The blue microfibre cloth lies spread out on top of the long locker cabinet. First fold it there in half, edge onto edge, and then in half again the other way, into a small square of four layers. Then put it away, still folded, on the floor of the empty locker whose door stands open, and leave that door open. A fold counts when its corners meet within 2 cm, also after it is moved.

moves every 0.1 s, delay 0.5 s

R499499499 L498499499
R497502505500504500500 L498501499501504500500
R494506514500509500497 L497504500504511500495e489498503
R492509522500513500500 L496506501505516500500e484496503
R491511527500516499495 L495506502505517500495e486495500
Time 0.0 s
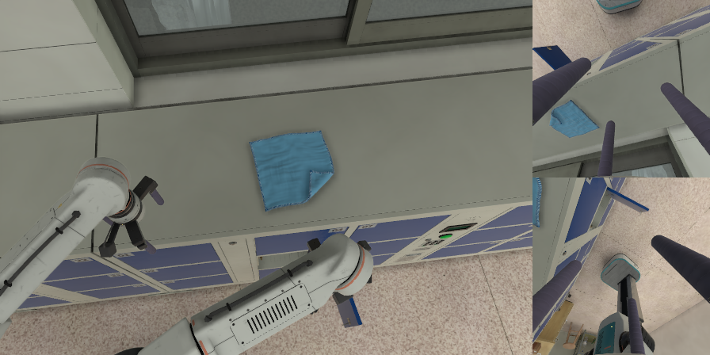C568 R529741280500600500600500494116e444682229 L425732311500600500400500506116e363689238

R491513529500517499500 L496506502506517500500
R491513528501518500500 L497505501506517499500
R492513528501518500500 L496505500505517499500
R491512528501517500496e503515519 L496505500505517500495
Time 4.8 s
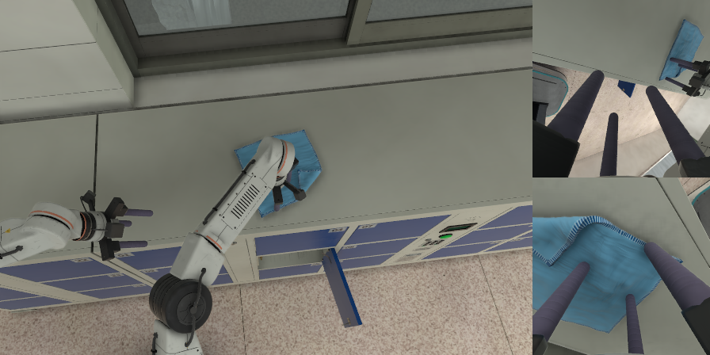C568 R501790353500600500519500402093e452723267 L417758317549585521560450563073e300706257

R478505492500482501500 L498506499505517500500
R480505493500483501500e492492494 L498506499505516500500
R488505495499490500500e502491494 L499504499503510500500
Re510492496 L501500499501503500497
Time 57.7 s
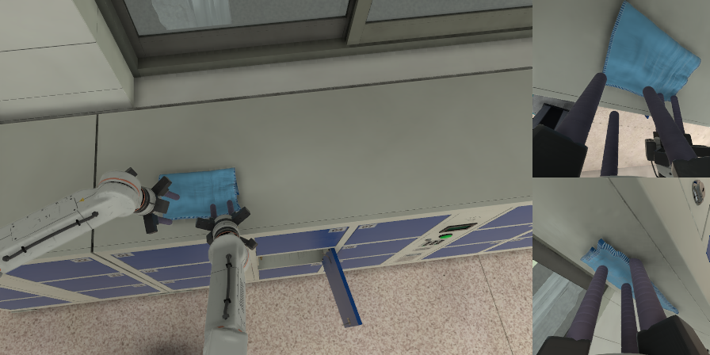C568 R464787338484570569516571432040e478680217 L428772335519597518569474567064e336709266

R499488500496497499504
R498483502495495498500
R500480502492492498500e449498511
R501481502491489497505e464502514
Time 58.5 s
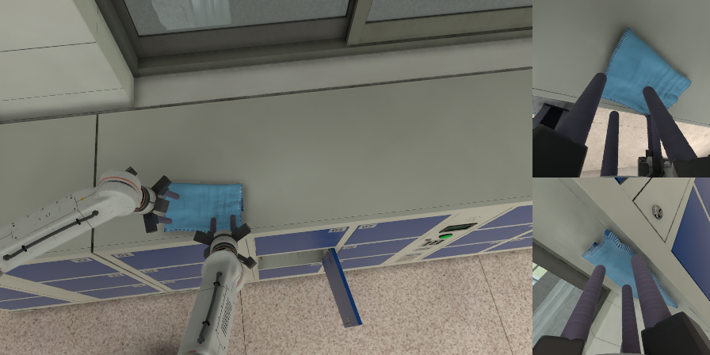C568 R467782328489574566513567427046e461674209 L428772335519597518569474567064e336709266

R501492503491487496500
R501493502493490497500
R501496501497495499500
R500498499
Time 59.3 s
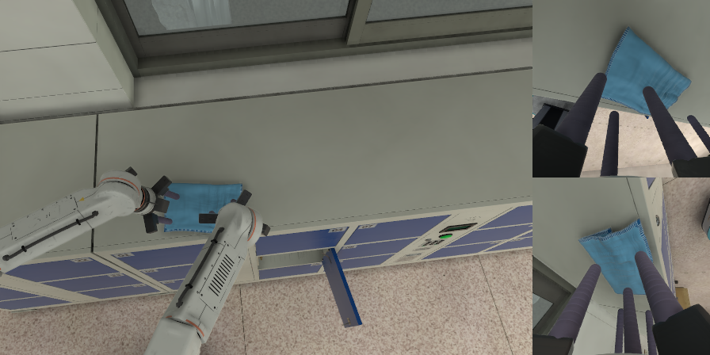C568 R469773331479591537547542422061e452678221 L428772335519597518569474567064e336709266

R499500500
R499499500
hold
hold
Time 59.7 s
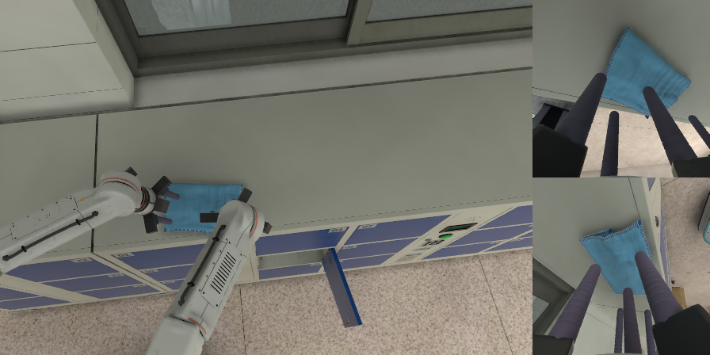C568 R469773331478591536548542423061e452678221 L428772335519597518569474567064e336709266

R500502499504501502497 L501502497505495497497
R500506499507502504493 L503506496509490495493
R500507497509502505500 L503507495511489494500
R500507498510502505495 L503506495512489493497
R500508499510502505500 L502507495512488493500
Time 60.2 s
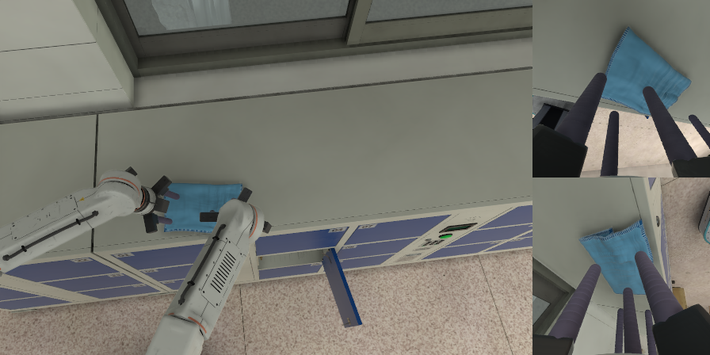C568 R469773332478591536548542423061e452678222 L428772335519597518569474567064e336709266

R501508499509503505497 L502507496511488493496e504484485
R501507499509503505500 L503507496511489493500
R500508499510502505497 L502506495511489493497
R500509498509502505500 L502506494512488493500
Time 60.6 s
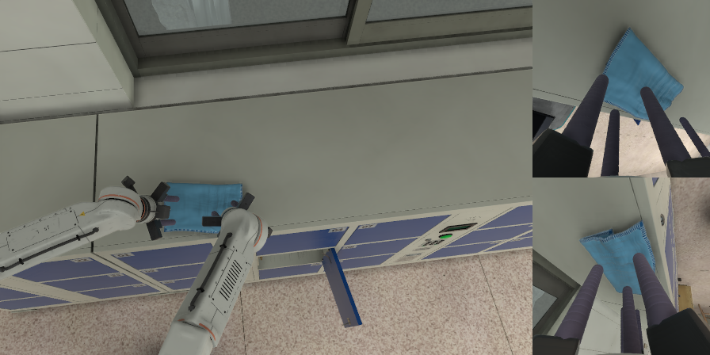C568 R469775332474586544544551426054e458677219 L430775334522593531559462571057e333704262

R501510497508502504500 L502507495512488494497
R500510498505501503500 L501510495510489494500
R499510499e519510504 L500513496508491495500e536494478
R498509500501500500500e510507507 L497514498505495497500e519502496
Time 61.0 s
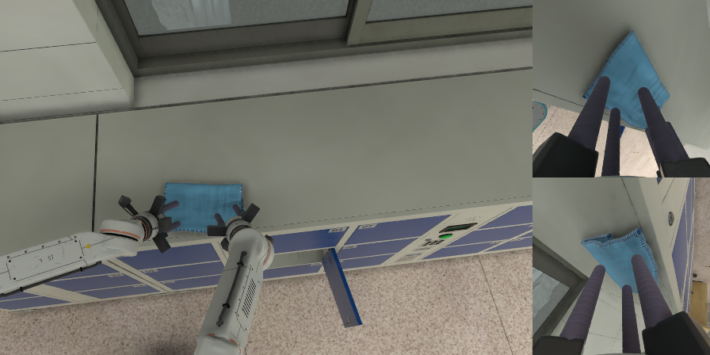C568 R470779332470577557536564433048e471677214 L431778333524583551541444572050e334695254

R497507500501500500490 L497513499502498499490e502507511
R497505499 L499508499
R498505497499500500481 L501503498500500500491
R498505497 L503504497
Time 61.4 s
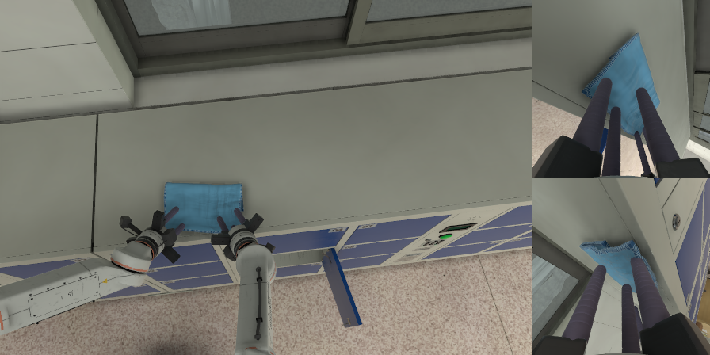C568 R470784331467568566530574440045e490682210 L433782331521570568523429567044e349686240

R497503496500500500491 L503504497499500500490
R496504495 L504504496
R497504496500500499484 L503503496500500500485
R496504495 L504504496
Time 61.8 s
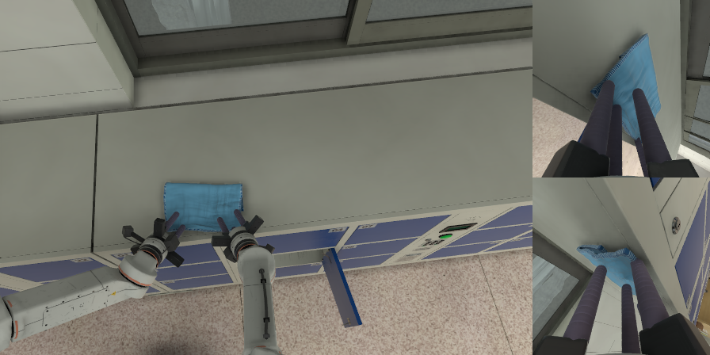C568 R470786331467566567530575441038e493684211 L432787330519566572517425564034e353687240

R496504495 L503504496499500500500
R496504496499500500500 L503504496
R497504497
hold
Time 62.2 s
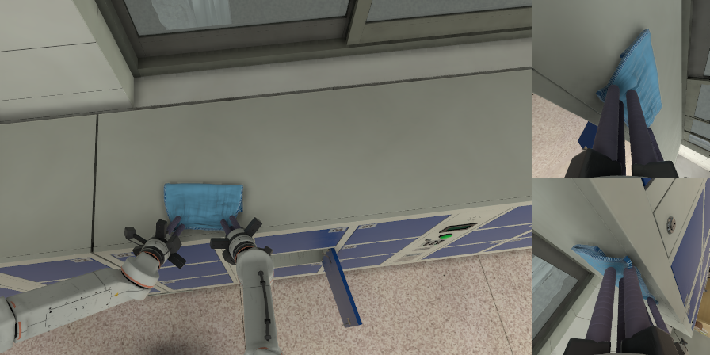C568 R469787330466566567530575441015e495684210 L434787329519567572518425564015e354687240

R498502498 L500501498
R498496498 L500496498
R499490499 L500490499
R499482499 L499482499
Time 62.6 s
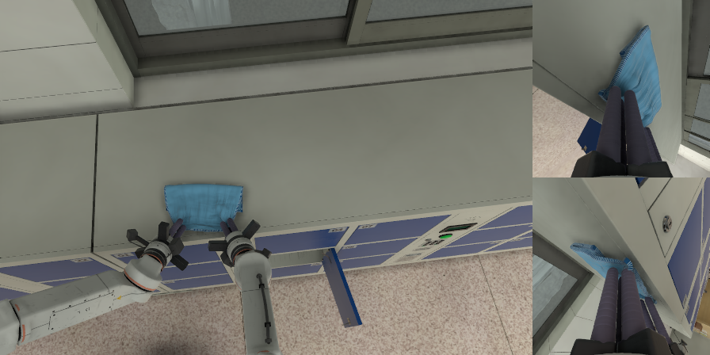C568 R468788329467566567530575441009e496684209 L435788328519566572517425564009e356687239

R498478498 L498478498
R498482498 L499481498e491498502
R499488499 L500488499e493501504
R500494500 L499495500
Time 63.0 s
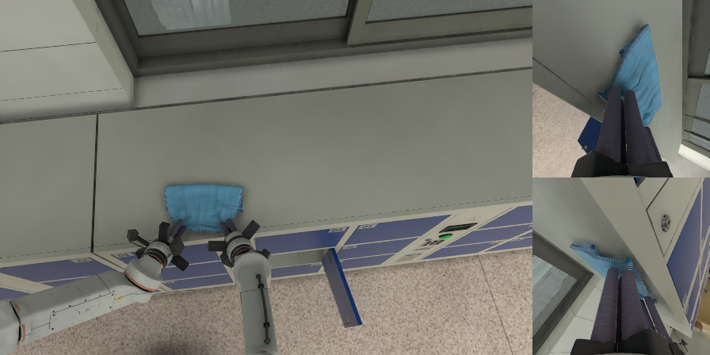C568 R467787328467567567530575440009e494684208 L435787328519567572518426564009e356687239

hold
hold
hold
hold
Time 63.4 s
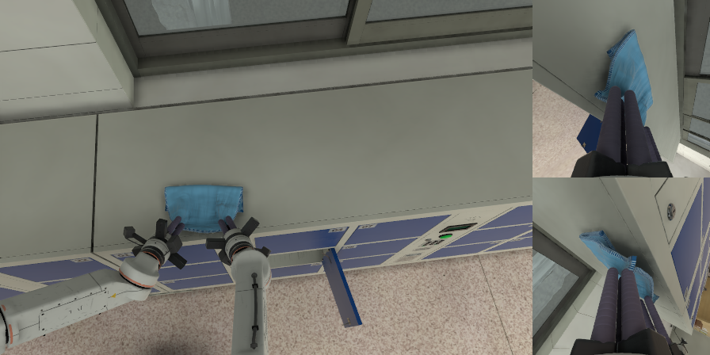C568 R467780328467567566530574440009e487679206 L435780328520567572517426565009e352685238

hold
hold
R499499499
hold
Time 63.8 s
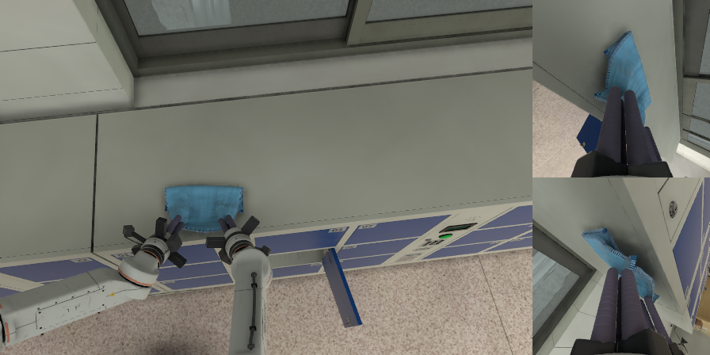C568 R468779328467567566530574440009e485679205 L435779328519567572518426565009e351685238

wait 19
R498490505500501500500 L499490505500501500500
R498480512500502500500 L499481512
R498475519500503500500 L497475519500502500500
R498474524500503500500 L497474525
R498474529500503500500 L498475530500502499500
R499477533 L499477533501503499500e488515524
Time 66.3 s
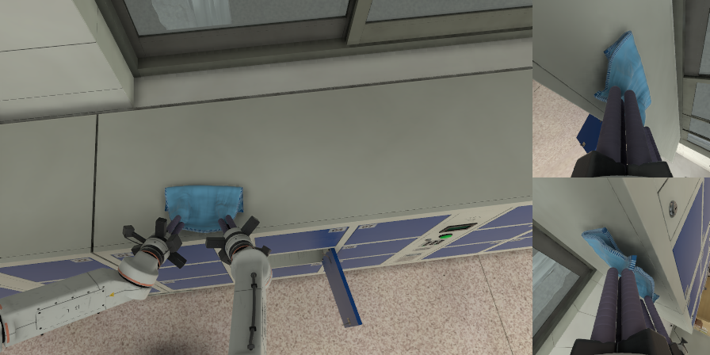C568 R467779328467567566530574440009e485679205 L435779328519567572518426565009e351685238

R499481535501503500500 L499480535501503500500e491518525
R499484536501504500500 L499484536e496521524
R499489537501503500500 L498490537501502500500
R498495537501503499500 L498495537501502499500
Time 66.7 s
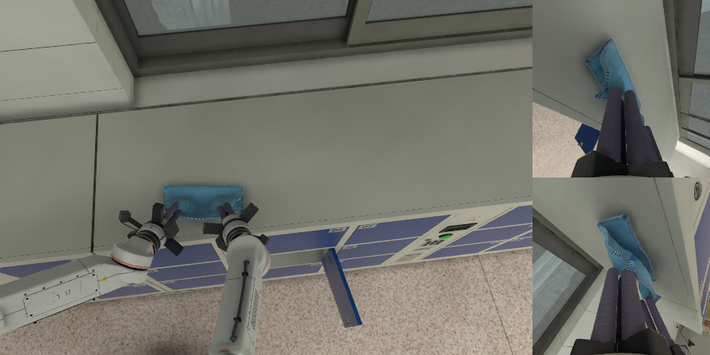C568 R467769336469567567528574439009e475676209 L435769336521567571519426564009e346687242

R499504535 L499503536501502499500
R499511529501502500500e496518531 L499511529
R499517507e502509515 L499517508
R499520484 L499520486
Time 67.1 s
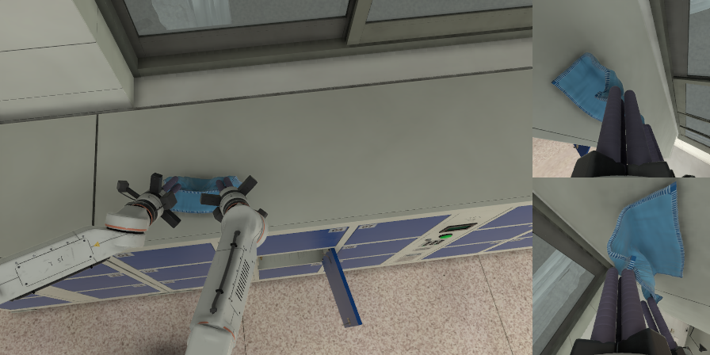C568 R467761352472567568525574437009e466678220 L435761352523567570521426564009e342694252

R499518470 L499517471e498491493
R499516467 L498517467
R498518470 L498519470
R499520473 L498520473
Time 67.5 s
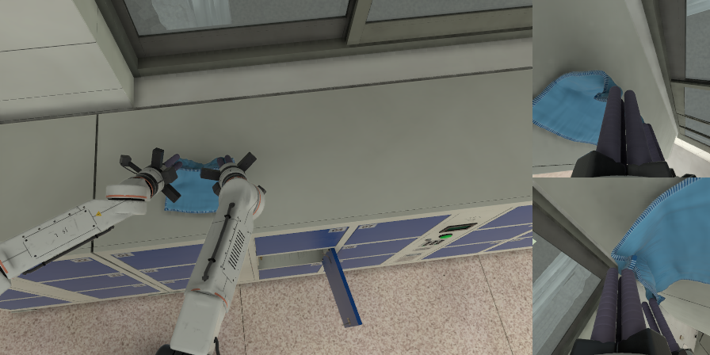C568 R467763368475568569523574436009e463685233 L435763368525567569523426563009e343704261

R499519475 L499519474
R499517475 L499517475
R498513477 L499513478e503496495
R498510482 L498511482e501499498
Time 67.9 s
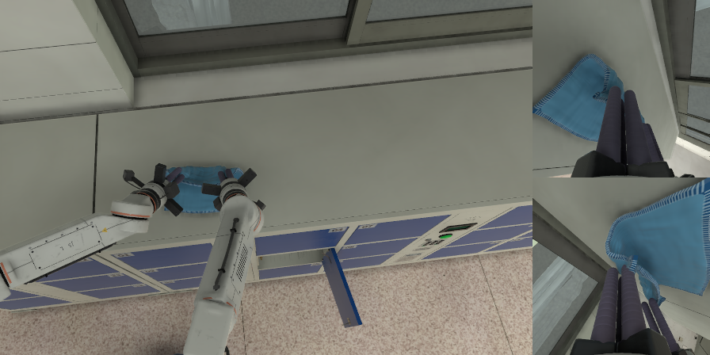C568 R467772358475566570523575438009e469682227 L435771359526566570523425562009e343699257

R498506491 L498506490e502500499
R499502497 L498502496e501502501
L499500499499501500500e500502503
Le500502503
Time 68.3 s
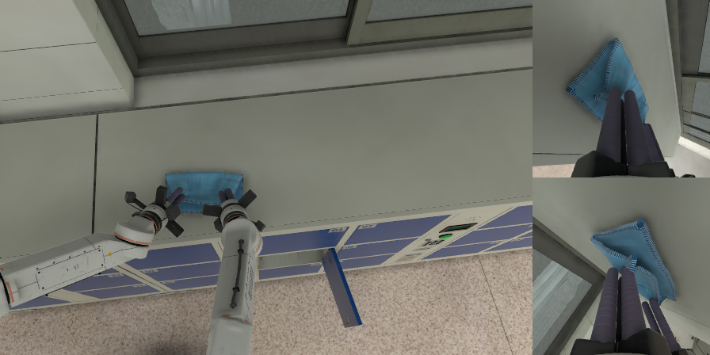C568 R467780347475567570523574437009e479682221 L435780348526566570523425562009e346694251

hold
hold
hold
hold
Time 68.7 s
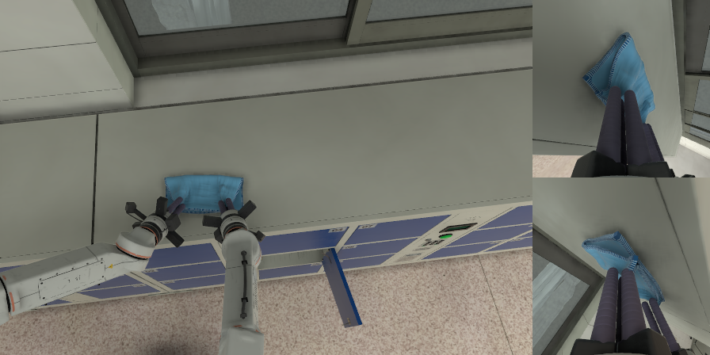C568 R467784343475567570523574437009e484682218 L434783343525567570523425563009e347693250

R499498499 L500499498
hold
hold
hold
hold
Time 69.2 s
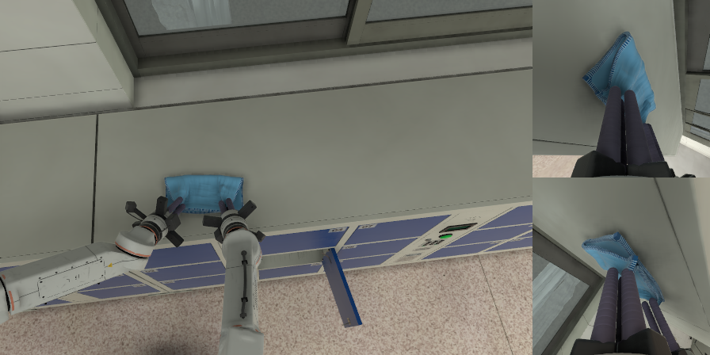C568 R467784343475567570523574437009e484682218 L434783343526567569523426563009e347693250

hold
hold
hold
hold
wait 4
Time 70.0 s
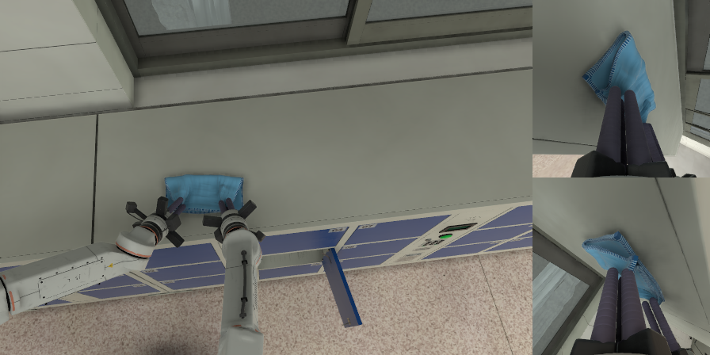C568 R467783343475567570523574437009e483682218 L435783343526567569523426563009e347693250

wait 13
R499503498 L498502499
R499506497 L498506499
R499507497 L498507499
R499505499500500500510 L498505500501500500510
R499501500500500500509 L498502500500500500509
R500499500500500500516 L497499500500500500516
R501499501 L496499501
R503498502500500500518 L495498502500500500517
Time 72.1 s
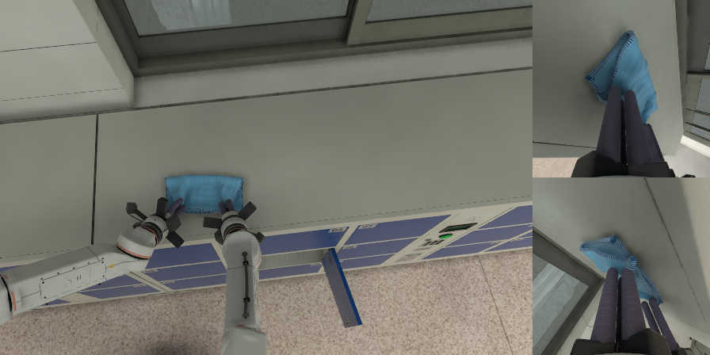C568 R467785342475567570523574437009e485683218 L434785343526567569523426563009e347693250

R503498502 L495498503
R502498502500500500509 L496499502500500500509
R503498502 L496498502
R502498502 L496498502
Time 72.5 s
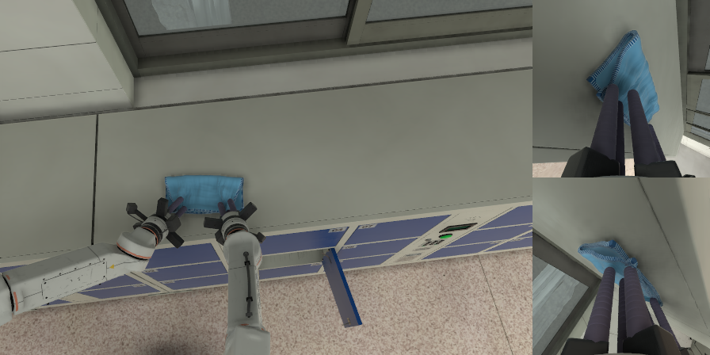C568 R467786342475567570523574437020e487684219 L434786343526567570524426563018e348693250

R502497502 L496498502e495504506
R501496501 L497496501
R500487500 L497488500
R499478499500499499500e477491498 L497479499
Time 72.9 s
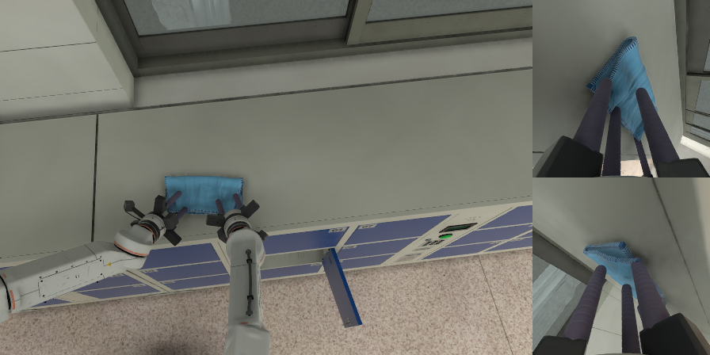C568 R469785344475567570522574437044e486684220 L432785345526567570523426563044e347693250

R499476500501494500500e485495500 L491473495
R499480502501487501504e502503505 L484471492
R500488504501484502500 L475472491
R502495504501483502506 L469477489
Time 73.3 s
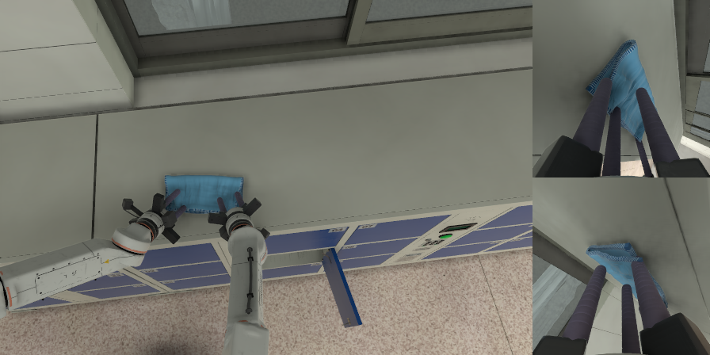C568 R470784345475567570522574437044e485684220 L431784346526567570523426563044e345693251

R501497503501482501500 L472482490
R500497503501482501500 L480487493e479498495
R500497503502482502500 L489493496e489501501
R501497503502482502505
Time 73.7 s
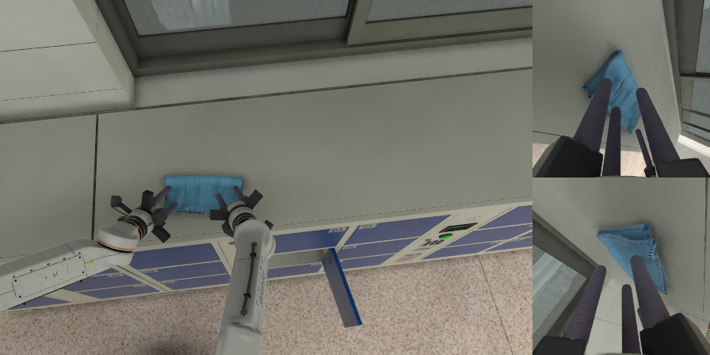C568 R470775346465566567530575441044e480682219 L426773344526567570523425562044e338690248

R502497502501483502500
R501497502501483502500
R500496502501482502500
R501496501501482502504
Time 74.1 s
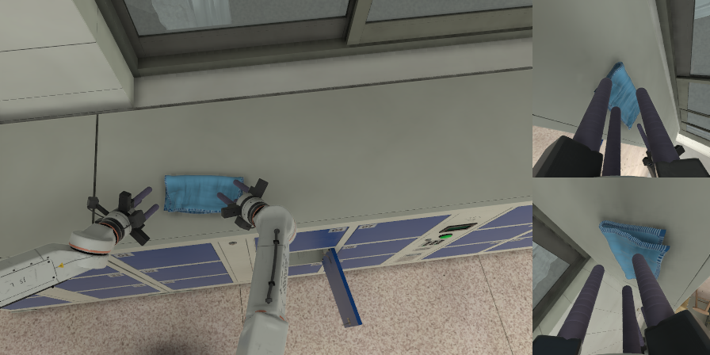C568 R471774348447564555543576452050e489688224 L416766340526567570523425562044e326686242

R501496501501483502500
R501496501502483502500
R502497501502482502500
R502497501501482501505
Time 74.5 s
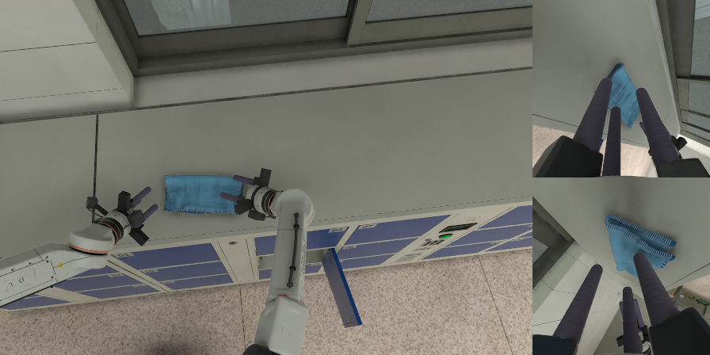C568 R472774349432562540552579467055e497697231 L416766340526567570523426563044e325685242

R501497501501484501500
R501497500501486501500 L498499499
R501498499501490501500
hold
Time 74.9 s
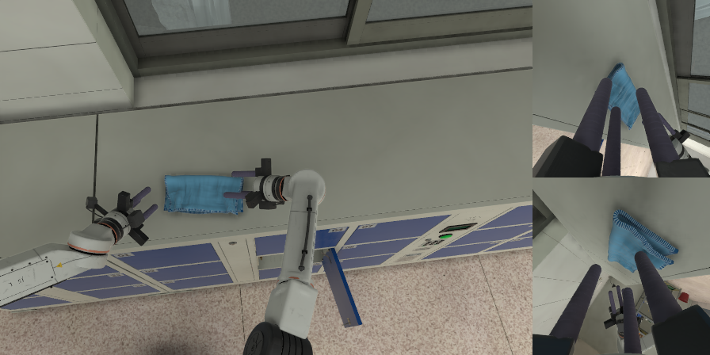C568 R473772350422559521557581483059e501709241 L416766340526567570523426563044e325685242

L499499498
hold
hold
hold
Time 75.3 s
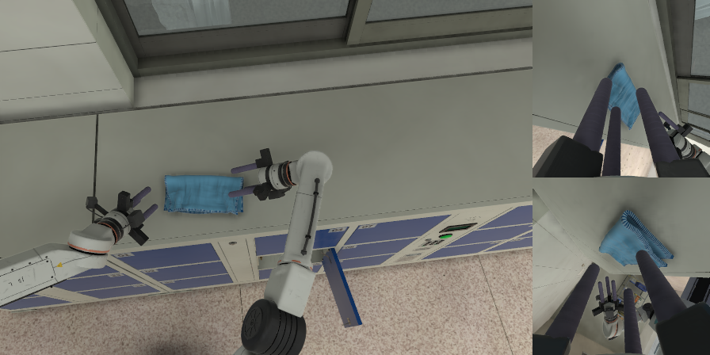C568 R474772351419558504558581497064e500724253 L416766340526567570523426563044e325685242

R498500498
R497500498 L498499500
L498499500
hold
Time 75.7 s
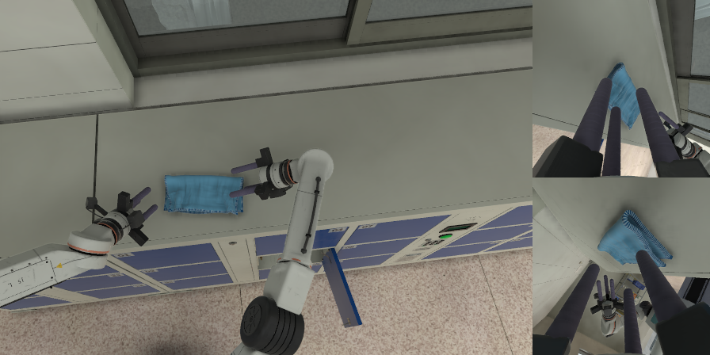C568 R475771351418558502558582499064e499727255 L416766340526567570523426563044e325685242

hold
R492509496 L490498490498501501500
R486519495 L481497480497503502500
R485522495 L471495471496506503500
